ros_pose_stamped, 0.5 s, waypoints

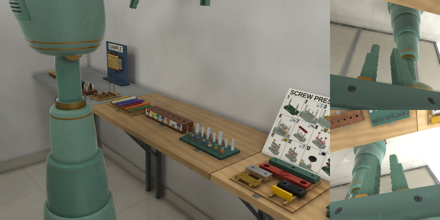R 451 -313 611, 0 0 -100, 0 -100 0, 16. L 493 266 577, -38 0 -93, 0 -100 0, 20. Base. Camera -523 -1304 647, 58 74 -33, 79 -62 1
right_pose: {position: {x: 0.4509, y: -0.3126, z: 0.6109}, orientation: {x: 1.000, y: -0.001, z: -0.002, w: 0.000}}
right_gripper: {position: 0.0163}
left_pose: {position: {x: 0.4926, y: 0.2665, z: 0.5772}, orientation: {x: 0.981, y: 0.001, z: -0.192, w: 0.001}}
left_gripper: {position: 0.0196}
base: {forward: 0.0000, left: 0.0000, turn_left: 0.000}

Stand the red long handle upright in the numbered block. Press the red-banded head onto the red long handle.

right_pose: {position: {x: 0.4507, y: -0.3136, z: 0.4887}, orientation: {x: 1.000, y: -0.001, z: -0.002, w: 0.000}}
left_pose: {position: {x: 0.4927, y: 0.2660, z: 0.4554}, orientation: {x: 0.981, y: 0.001, z: -0.192, w: 0.001}}
